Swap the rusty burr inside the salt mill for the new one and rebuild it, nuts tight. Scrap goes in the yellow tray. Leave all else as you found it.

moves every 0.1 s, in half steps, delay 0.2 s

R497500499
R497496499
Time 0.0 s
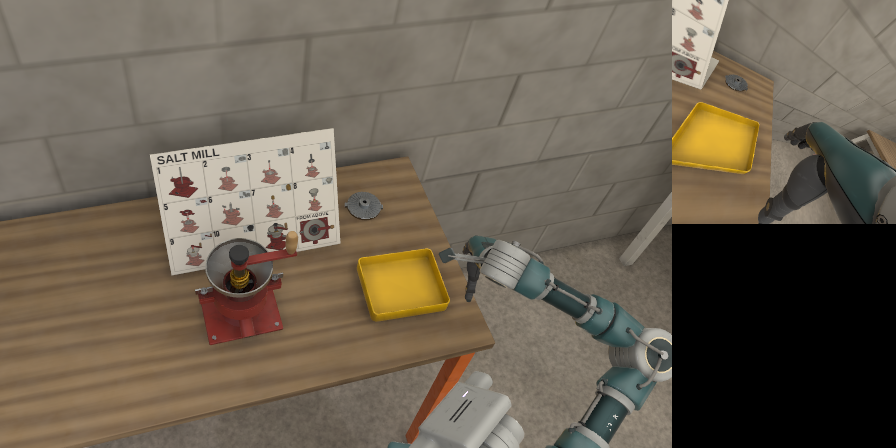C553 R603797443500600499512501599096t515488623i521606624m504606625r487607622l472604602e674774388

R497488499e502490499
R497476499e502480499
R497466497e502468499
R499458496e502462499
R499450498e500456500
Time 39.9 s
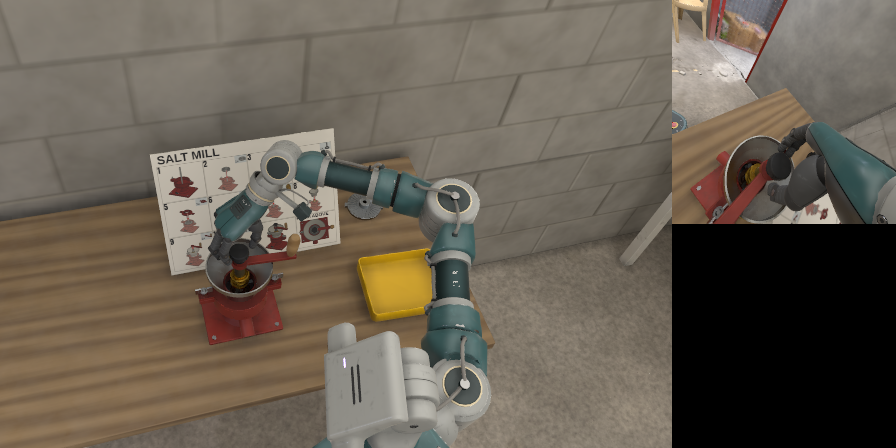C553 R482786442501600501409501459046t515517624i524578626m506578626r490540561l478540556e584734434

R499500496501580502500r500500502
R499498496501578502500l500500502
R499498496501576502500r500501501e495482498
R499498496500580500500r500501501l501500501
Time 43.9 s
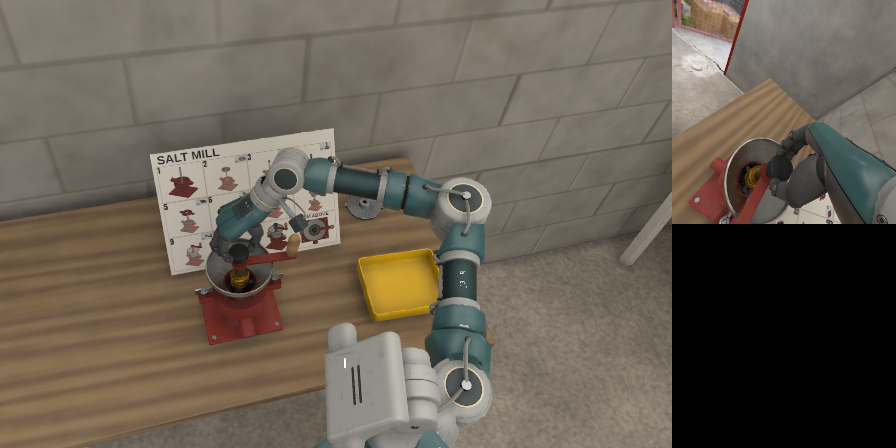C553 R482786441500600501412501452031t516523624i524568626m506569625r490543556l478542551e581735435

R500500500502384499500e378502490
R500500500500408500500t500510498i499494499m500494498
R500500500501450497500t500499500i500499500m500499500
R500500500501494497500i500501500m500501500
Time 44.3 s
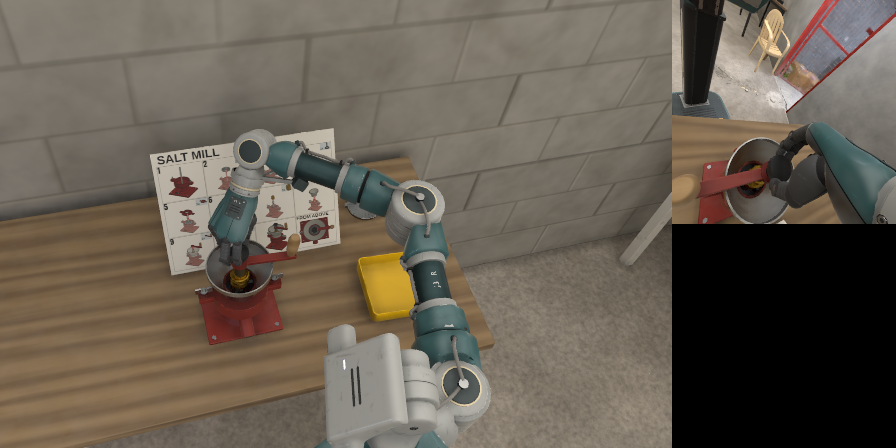C553 R482786441499600500483500401031t516523624i524569626m506569625r490543556l478542551e555738434

R499500498502532499500t499498500i500501500m500502500
R499500498500554500500t499498500i500502500m500502500
R501500497500560500500t500497500i499502500m500502500e558500509
R499500498500572500500t500495500i499508499m500506499r500499504l500499503
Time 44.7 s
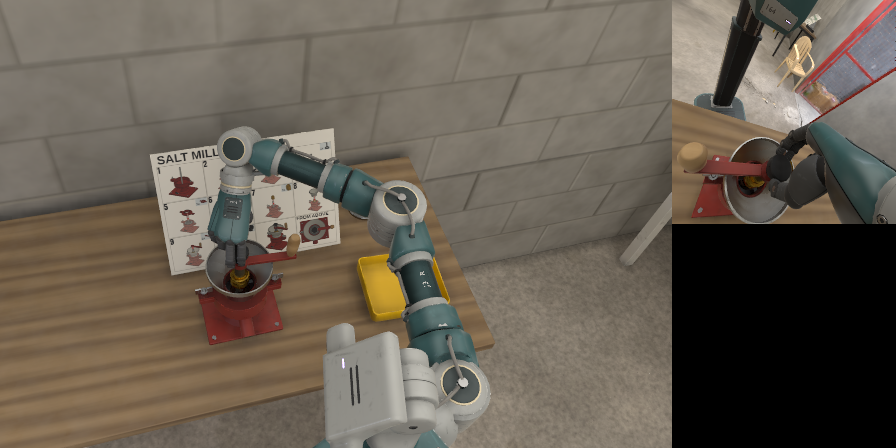C553 R482786441500600501481501402035t516521624i525571626m506572626r490543556l478542551e559739435

R499498498501592502500t500497500m500506499e592492504
R501500497499608503500i499504499m500504499r500498507l501498506
R502496495499612503500m500501500e595474492
R501496496499604503500i500499500m500499500r500501503l500500503e572454488
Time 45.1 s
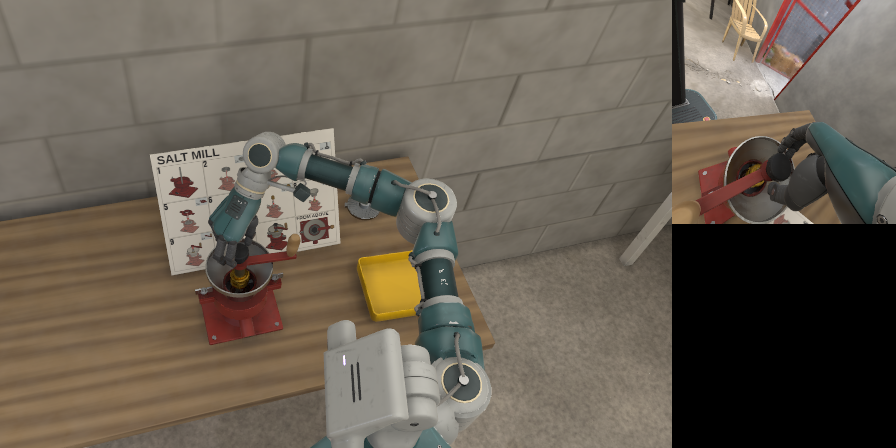C553 R482786442501600501430501428046t515517624i524578625m506578625r490542559l478541554e576737435

R498496494501590502500r500500502l500500502
R496498495501580502500r500500502l500500502
R497498497501578502500r500499502e517454488
R499498498501576502500
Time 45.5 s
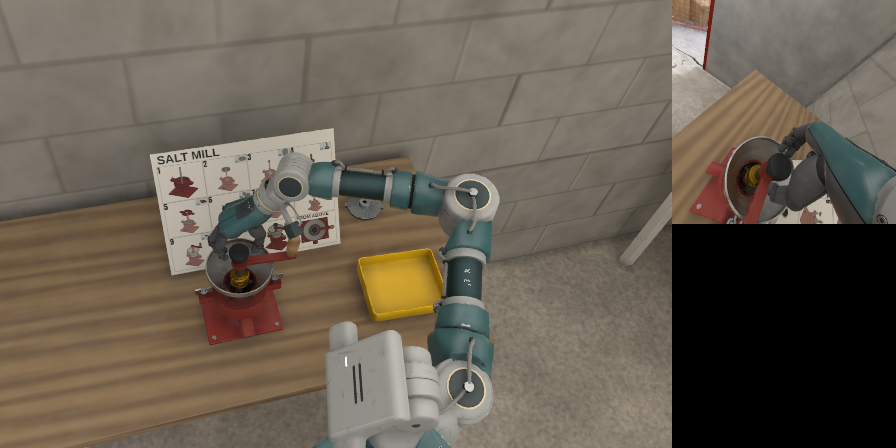C553 R482786441501600500400501491046t515517624i524578625m506578625r490541564l478540558e587728433

R501498496500576500500e492480496
R501498496498580501500
R499500496498588501500
R497498497500596500500
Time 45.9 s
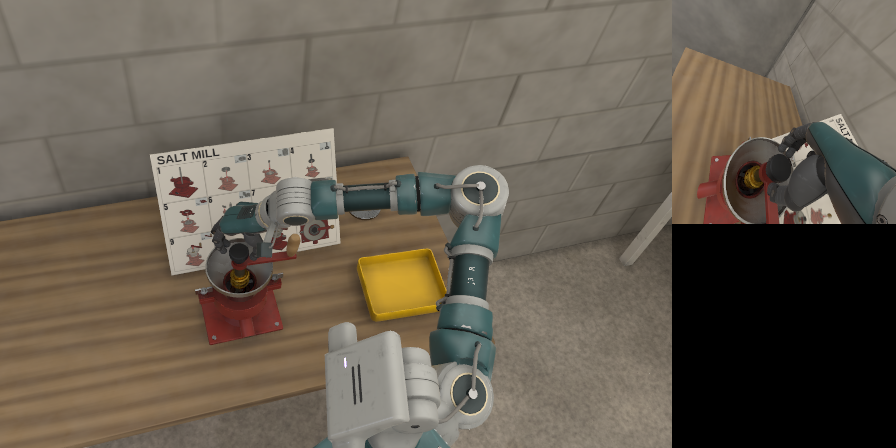C553 R482786441500600500410500544046t515517624i524578625m506577625r490541566l478539559e586722432

R497500497502604499500
R497500499502612499500e403476496
R499500498500616500500
R501498497499616498500t500502500i500498500m500498500e391490485
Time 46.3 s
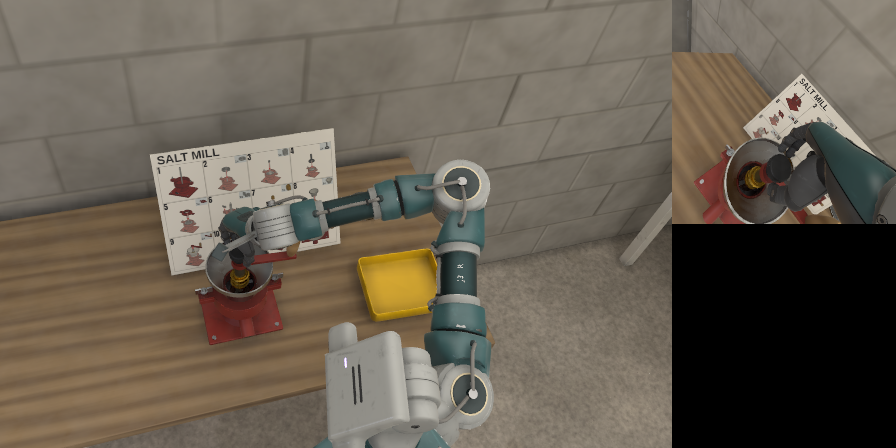C553 R482786441500600500451500587046t515517624i524578625m506577625r490541566l478539559e576719432

R501500496499616498500t500505500i500496500m500496500
R501498496499608498500i500496500m500496500e409510483
R500500494499572498500t500504500i500496500m500496500
R501498496499532498500t499500500i500496500m500496500
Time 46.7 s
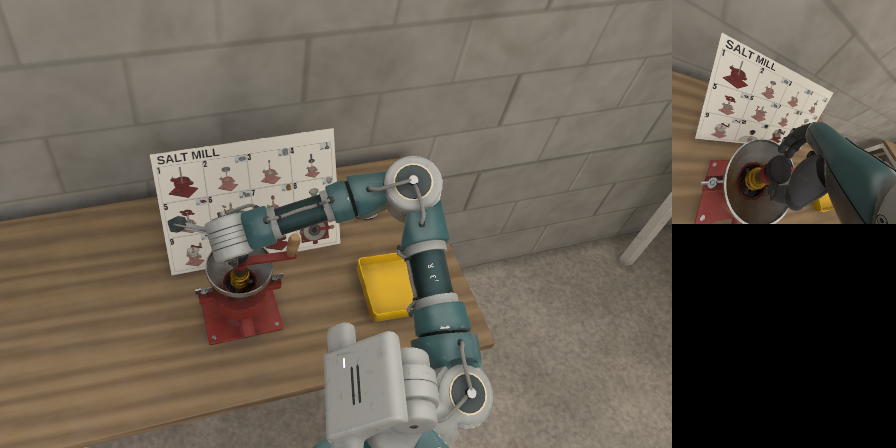C553 R482786442499600501540499592040t515520624i524575625m506575625r490541566l478539559e550717429

Rt500498500i500496500m500496500
Ri500496500m500496500
Ri500496500m500496500
Ri500499500m500501500
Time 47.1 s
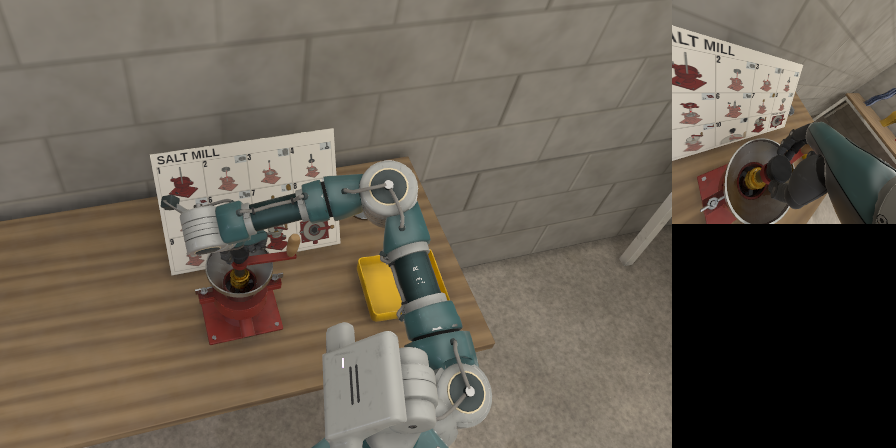C553 R482786442500600501560499580036t515520624i524571625m506571625r490541566l478539559e547718428

R498500494500496500500t500508499i499498499m500497499
R498500494500476500500t501516498i499495499m500494498r500500497l501500498
R501500496500456500500t501517496i499492498m500492497
R501500497500444500500t501515497m500491497r500500497l501500497e543492508
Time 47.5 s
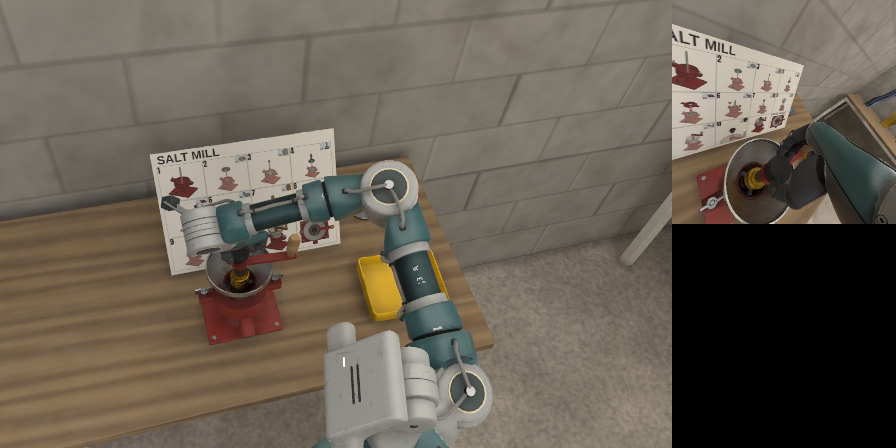C553 R482786441500600501554499584033t515522624i523570625m506570625r490541565l479539559e549718428

R499500498500436500500t500516496i499489498m500490497r500500497
R499498498500418500500t500517496m500490497l500500498
R499500496500398500500t500518496r500500497l500500498e592504515
R501500496500388500500t500519495l500501498
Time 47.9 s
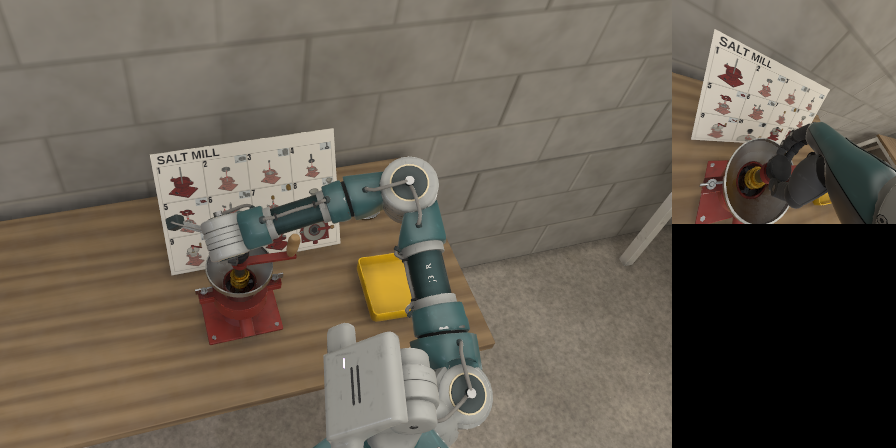C553 R482786441500600500518500598031t516523624i524569625m506569625r490541562l479540556e556717430

R501500496500386500500r500501497l500501498e602520507
R501500496500392500500
R501500496500400500500m499490497r500501498l500501498e571518498
R501500496501410502500
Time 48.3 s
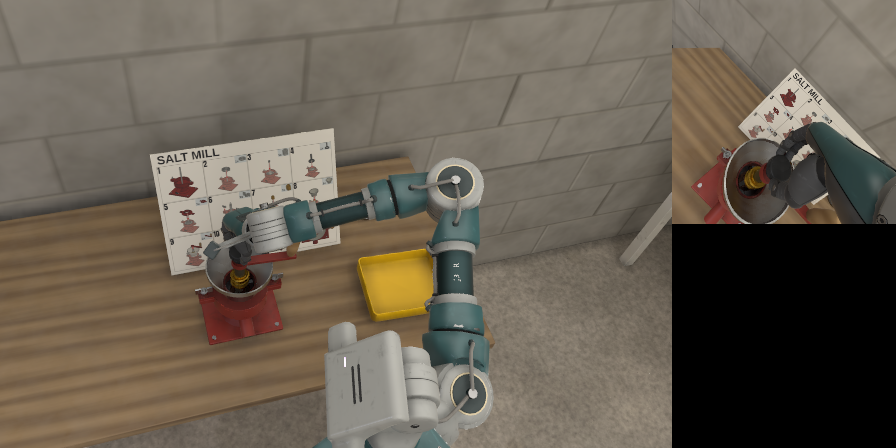C553 R482786441501600500435500576031t516523624i524569625m507569625r490541558l479541553e580720432

R501500497501418502500r499501498l500501498e534516499
R501500497500422500500
R499500498500424500500e504524505
R500500500500426500500
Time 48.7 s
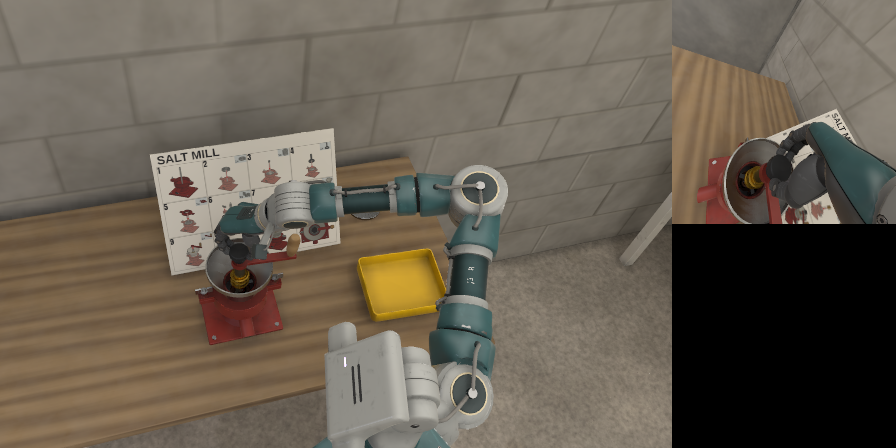C553 R482786441500600501403500525031t515523624i524569625m506569625r490542556l478542551e587723432

R500500500500426500500
R502500499499420498500
R502500499499408498500e445536513
R500500500499396498500
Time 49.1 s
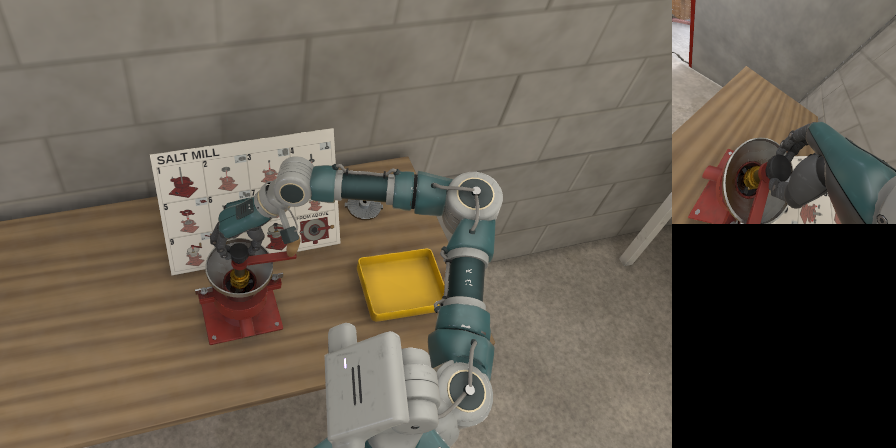C553 R482786441500600501402500479031t516523624i524569625m506569625r490542556l478542551e586728433

R499500498501390497500
R501500497501386497500e388522501
R501500497501384497500
R499500498499398498500e388500484
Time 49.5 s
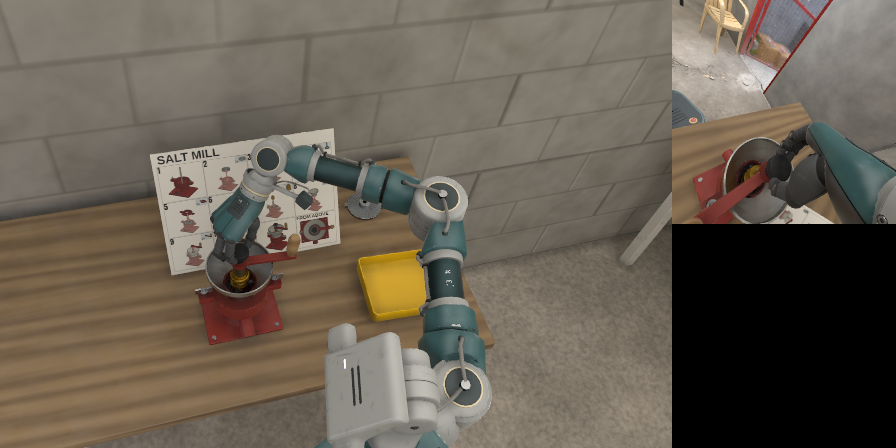C553 R482785441499600501451500413031t516523624i524569626m506569625r490542556l478542551e567736435

R499496498499434496500
R501494497501468497500t499518496i498489497r500501500
R501492497503484497500
R501492497501490497500
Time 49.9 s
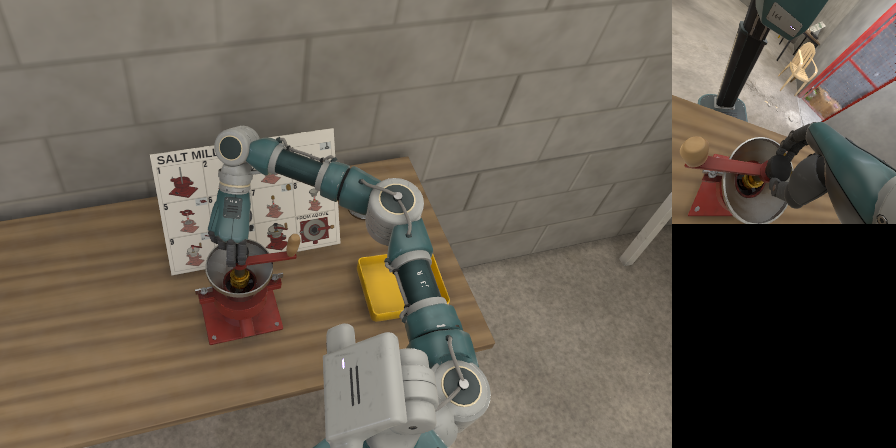C553 R482785441499600499499499400031t516523624i524569626m506569625r490542556l478542551e553736433

hold
R499496498
R501496497502500499500
hold
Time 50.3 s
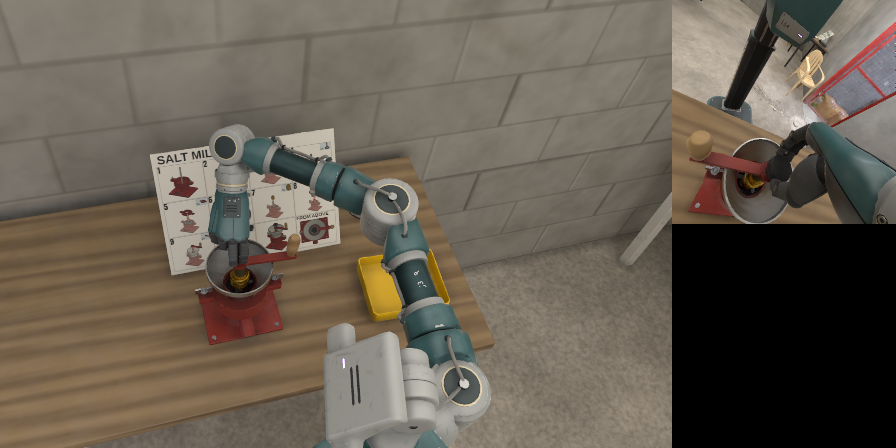C553 R482785441500600500505500400031t515523624i523569625m506569625r490543556l478542551e550736433

hold
R504482494502504499500
R511468490500512500500
R528470482500524500500
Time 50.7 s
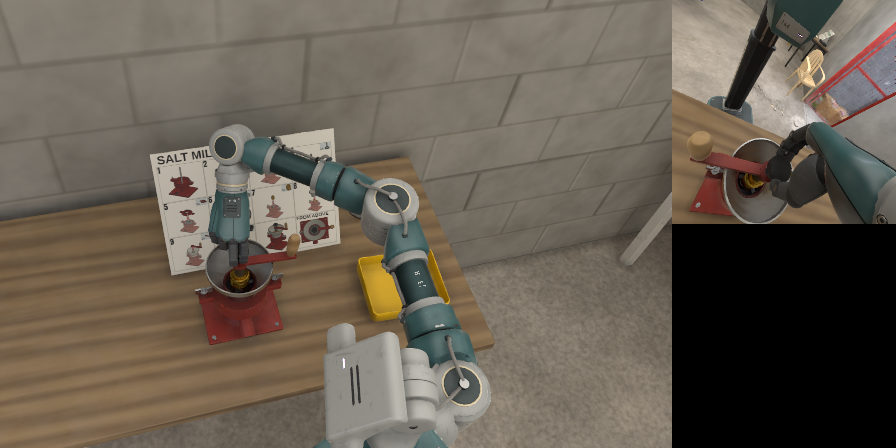C553 R482783441500600500504500400031t514523624i523569625m506569625r490543556l478542551e551735433

R539482474500534500500
R545488472500538500500
R543488470500540500500e589496505
R541492471498540501500e585492500
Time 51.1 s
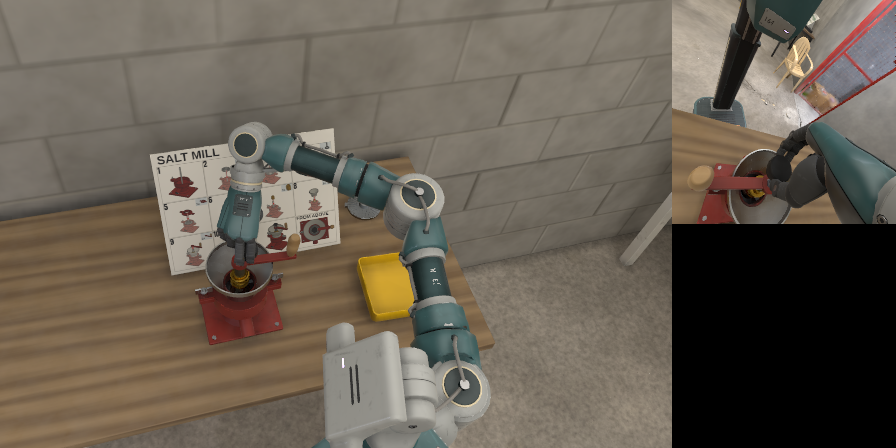C553 R489779437500600501482501402031t514522624i523568625m506569625r490543556l478542551e566734435

R543494470498540501500
R543502470498540501500
R543510470500540500500
R543526472500540500500
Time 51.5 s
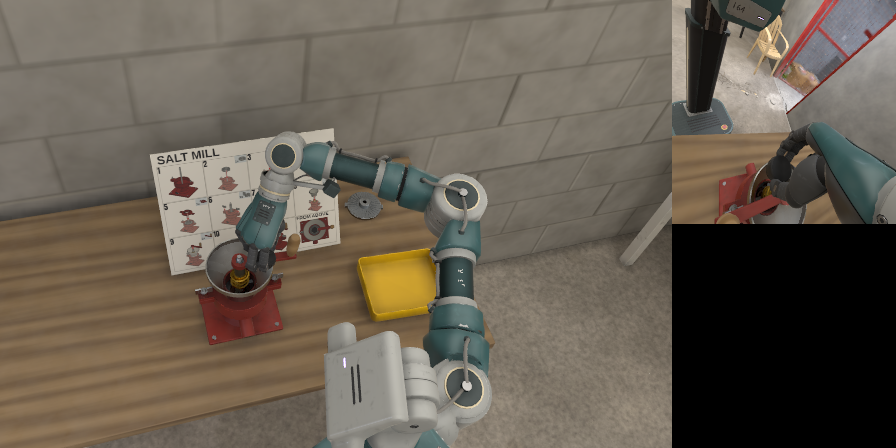C553 R498778432500600500455500411031t514522624i523568625m506569625r490543556l478542551e584733434

R543542472501540502500
R541566473501538502500
R539588474500536500500e566524477
R538600476498534501500t502519495
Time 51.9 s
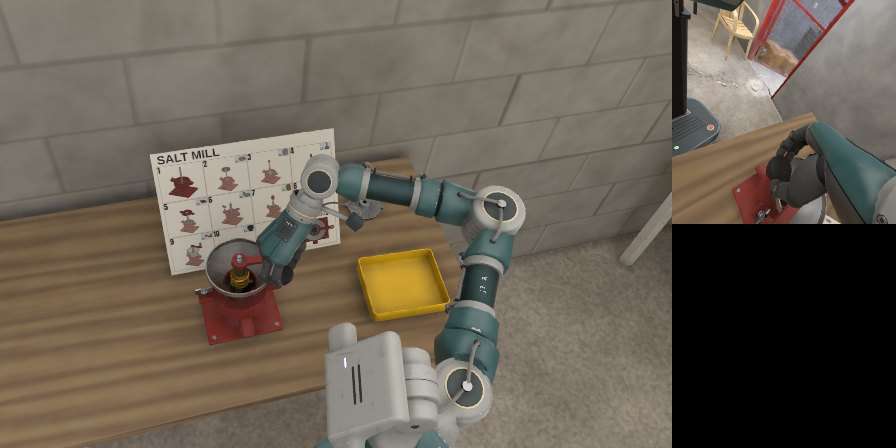C553 R507787427500600501431501427031t514522624i523568625m506569625r490543556l478542551e601737430

R536602477500534500500
R538604476500534500500
R538604474500534500500
R538604474501534502500e538524476
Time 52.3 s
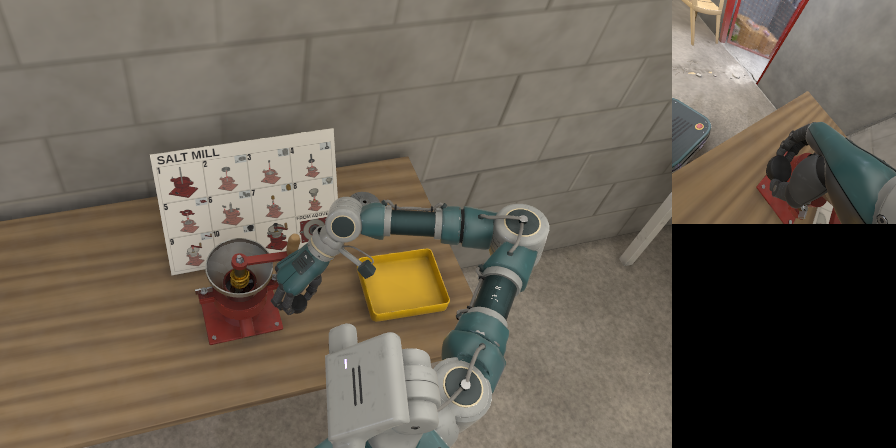C553 R515808422500600501415501447031t514522624i523568625m506569625r490543556l478542551e613743425

R538602476501534502500e533520478
R534594477500532500500e522520484
R528584482502526499500e514518491
R515562488503514501500
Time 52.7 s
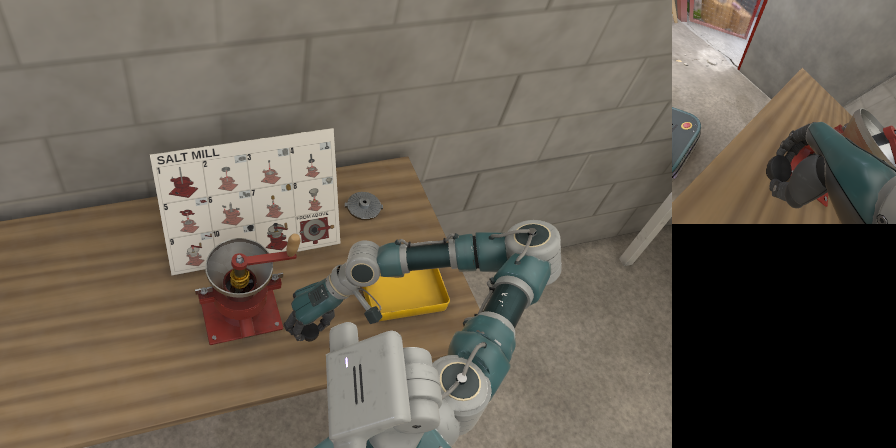C553 R522827418500600500406500466031t514522624i523568625m506569625r490543556l478542551e618746422

R506544494
R501528497
R499520498
R499510498
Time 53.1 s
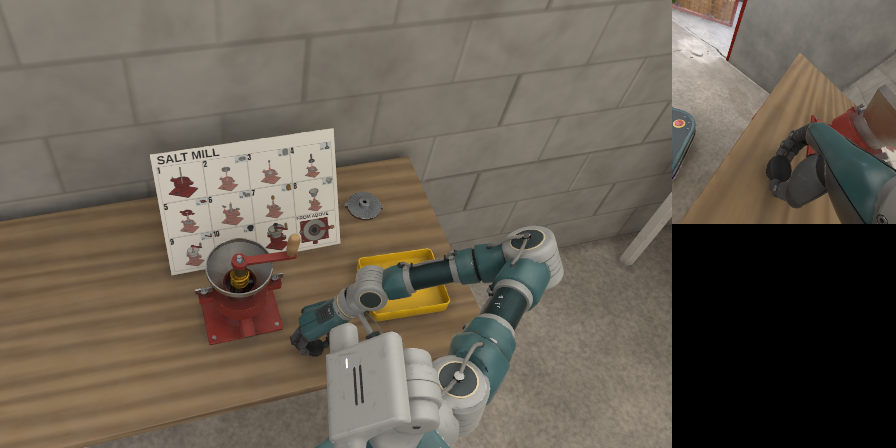C553 R525840416500600501403500475031t514522624i523568625m506569625r490543556l478542551e618750422

hold
R501506497499500498500
hold
hold
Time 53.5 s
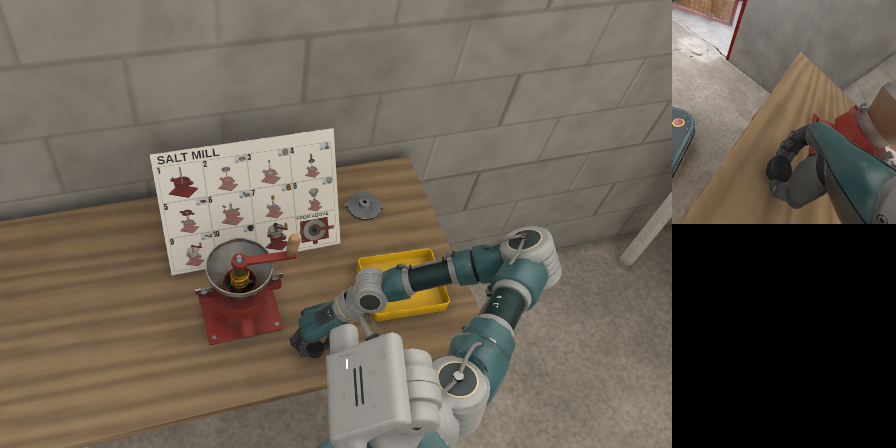C553 R525841417499600501403500475031t514522624i523568625m506568625r490543556l478542551e618750422

Rt502515497i499493498m500493498
Rt501505499i500498499m500498499
Rt500499500i500501500m500501500
Rt500499500i500501500m500501500
R501504496t500498500i500502500m500502500
Rt500498500i500502500m500502500
Rt500495500i500507500m500507500r500499501l500499501
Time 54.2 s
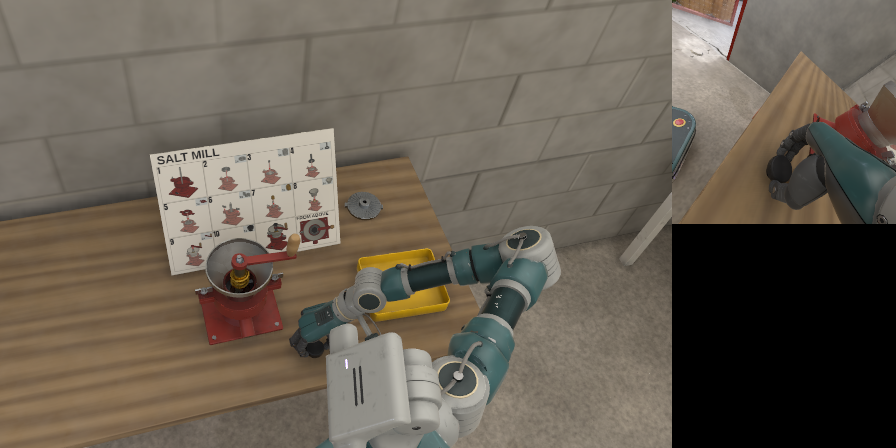C553 R525841417500600501403500475035t515520624i524570625m506570625r490543556l478542551e618751422

Rt500493500i500509500m500509500r500499502
Rt500495500r500498506l501498505
Rm501504500r500499504l501499503
Rr500498504l501499503
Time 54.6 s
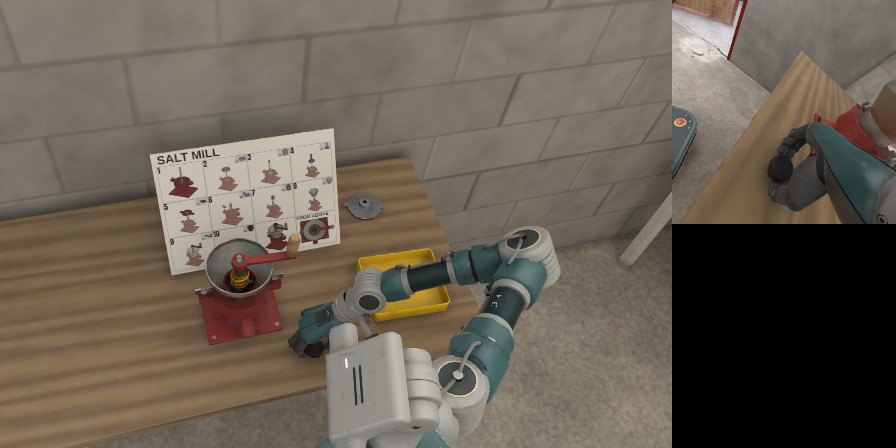C553 R525842416500600500403500475049t514514624i524578625m506578625r490542557l478541552e618751422

Rt501500500r500498503l500499504
R499496498t501504500i500498500m500498500r500500505l500499505
R499480498t500505500i500495500m500495500
R497458497500502500500
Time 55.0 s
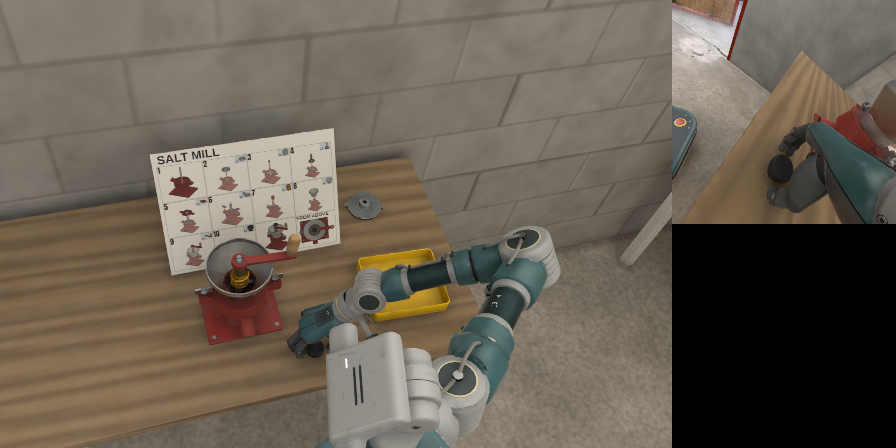C553 R525842416500600501403500475052t515513624i524580625m507580625r490539562l479539556e618751422

R487434500500508500500t500505500i500498500m500498500l501500500
R479416505500514500500t500501500m500499500
R472404510500516500500t500504500i500498500m500498500r500500499
R470400511500518500500t500499500i500500501m500499500r500499500
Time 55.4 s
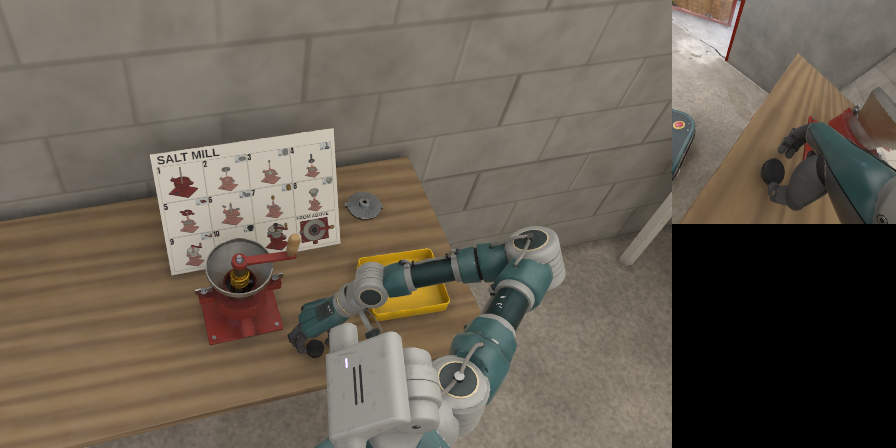C553 R523832417500600501402500478042t515519624i524575625m506576625r490540566l479539560e621748420

R468398511500520500500r500499500e499474503
R468398511500520500500i500501500r500500501e494472502
R468396511500520500500e487470506
R469398509500520500500r500501500
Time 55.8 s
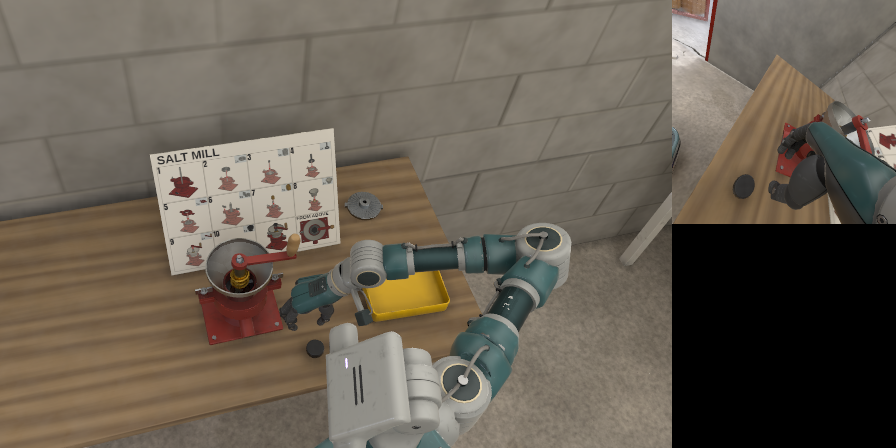C553 R517811420500600501400500492041t515519624i524576626m506575625r490540566l479539560e621743420

R470396511500520500500
R470398511500520500500
R469398513500520500500
R469402515500520500500
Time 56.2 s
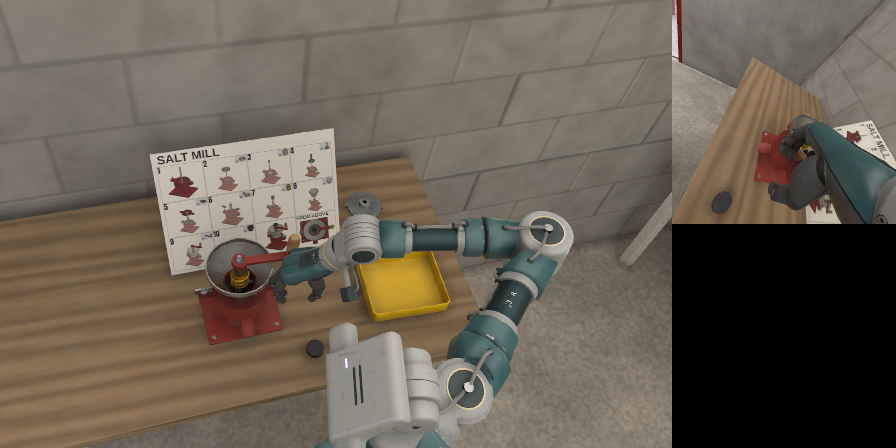C553 R512792423500600501400500505042t515518624i524576625m506575625r490540566l479539560e618738422

R477418525500526500500
R485440535500532500500e483474506
R497468546500536500500e494478500
R504492554500536500500e497490499
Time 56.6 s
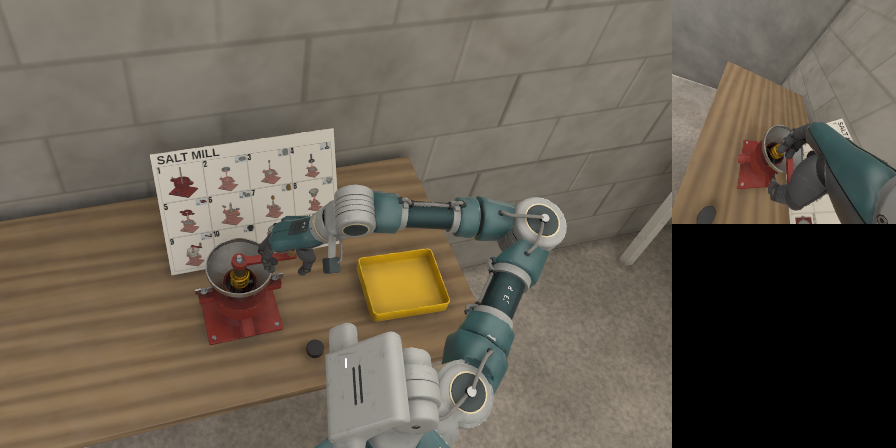C553 R506771428500600500403500524042t515518624i524576625m506575625r490540566l479539560e611731425

R512512557500538500500
R514522559500538500500
R515524556502536499500
R514524552502534499500
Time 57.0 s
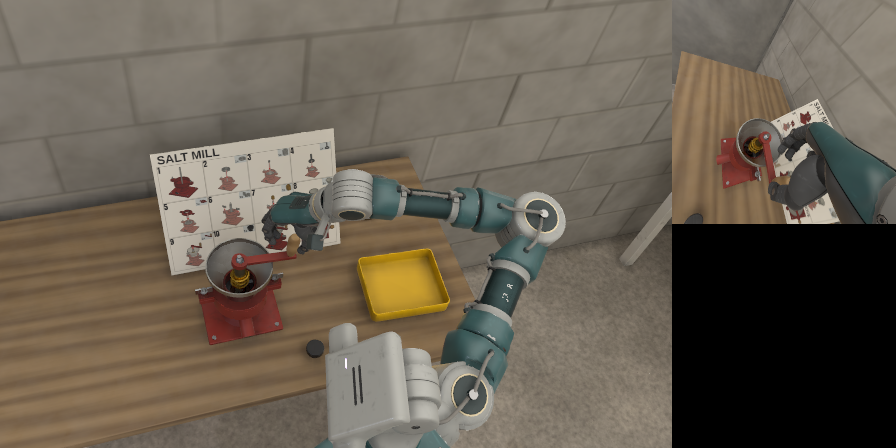C553 R507770440500600500413500549042t515518624i524576625m506575625r490540566l479539560e611730425

R510526535502524499500
R505524515
R500514500501504502500
R499504496
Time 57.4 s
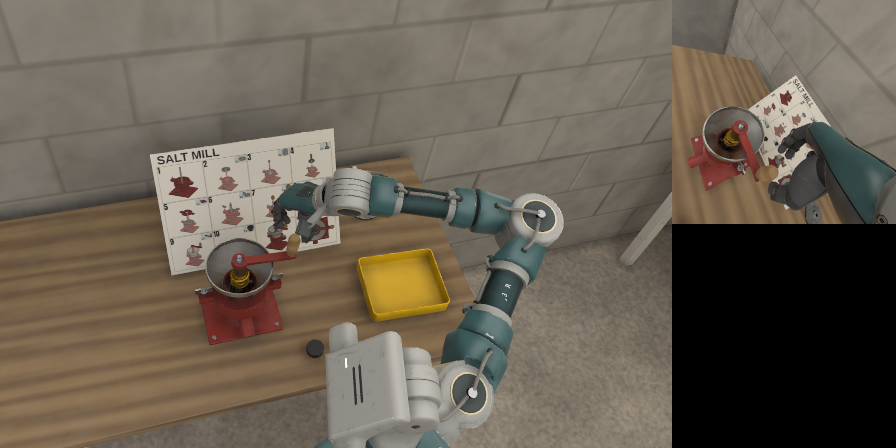C553 R509776449500600500424500565042t515518624i524576625m506575625r490540566l479539560e611732425

R499500496502500499500
hold
hold
hold
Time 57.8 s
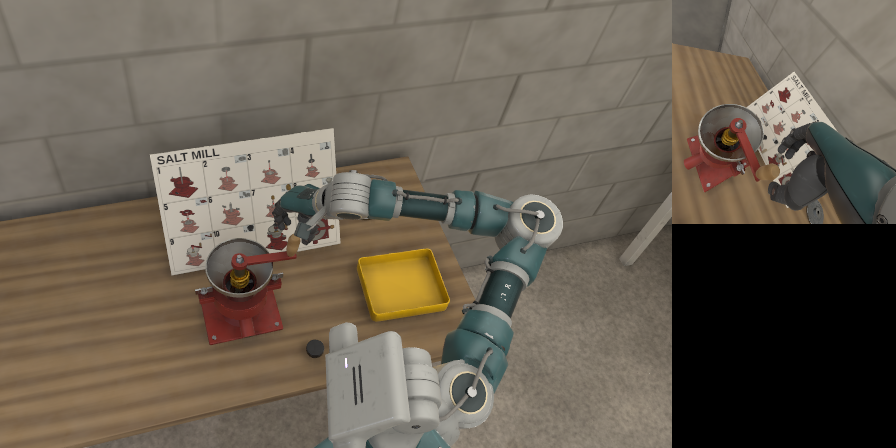C553 R509777450500600501425500566042t515518624i524576625m506575625r490540566l479539560e611732425

hold
R499516498
R499534498498500501500
R499542496
R499536496500498500500
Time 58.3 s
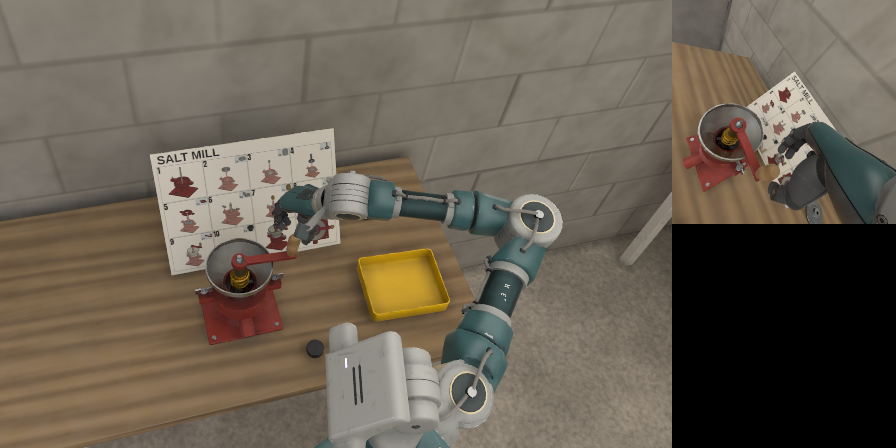C553 R509779450500600501425500566042t515518624i524576625m506575625r490540566l479539560e611733425

R499530496
R499520498
R501510497
hold
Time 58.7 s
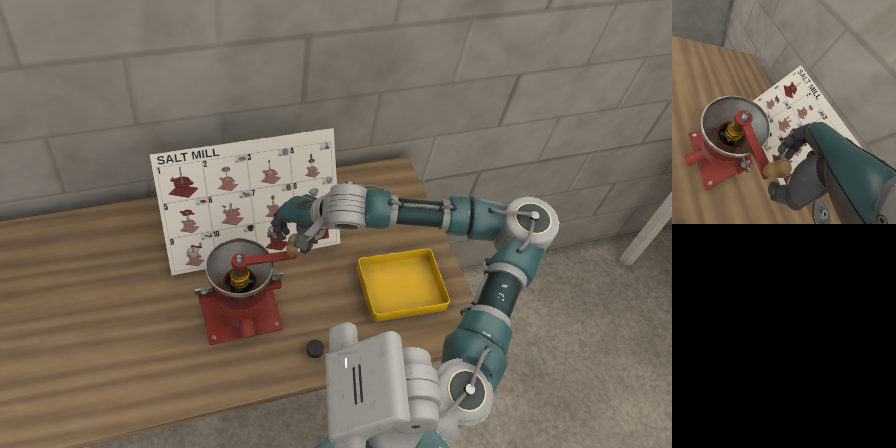C553 R509787450500600500424500565042t515518624i524576625m506575625r490540566l479539560e611735426

hold
R499498496t500503500i500498500m500498500
Rt500505500i500495500m500496500
Rm500496500
Rt500504500i500495500m500496500
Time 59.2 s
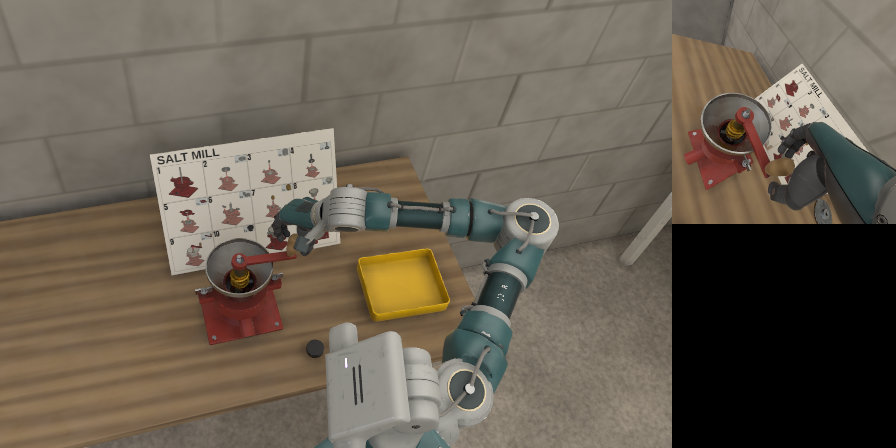C553 R509787450500600500424500565040t515519624i524575625m506574625r490540566l479539560e611735426

Rt500504500i500495500m500496500
Ri500495500m500496500
Rt500504500i500495500m500496500
Rt500504500i500495500m500496500
